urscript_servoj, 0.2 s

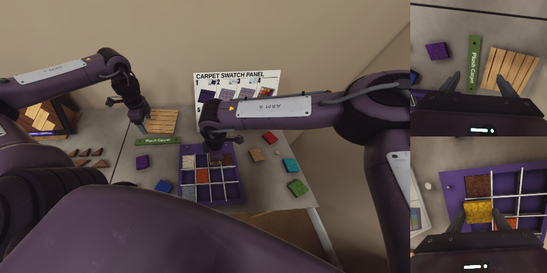R joints 102 -8 -113 91 -68 6 74, 397 93 892, 10 -4 -99, -90 -44 -7, 64. L joints 117 81 -122 103 -84 3 47, 411 444 941, 0 0 -100, 90 44 0, 85. Torso joints 735. Base. Head 22 55. Camera 123 31 1436, 54 21 -82, 37 -93 0
servoj([1.7790, -0.1460, -1.9726, 1.5936, -1.1833, 0.1036, 1.2848]) # right
rq_move(108) # right
servoj([2.0419, 1.4147, -2.1242, 1.7958, -1.4642, 0.0439, 0.8165]) # left
rq_move(59) # left
set_torso([0.735])
set_base([0.000, 0.000, 0.0000])
set_head([0.3801, 0.9520])

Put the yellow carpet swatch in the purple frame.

servoj([1.7679, -0.1497, -1.9811, 1.5871, -1.1764, 0.0934, 1.2821]) # right
rq_move(136) # right
servoj([2.0418, 1.4160, -2.1243, 1.7945, -1.4638, 0.0441, 0.8139]) # left
set_base([0.000, 0.000, -0.0001])
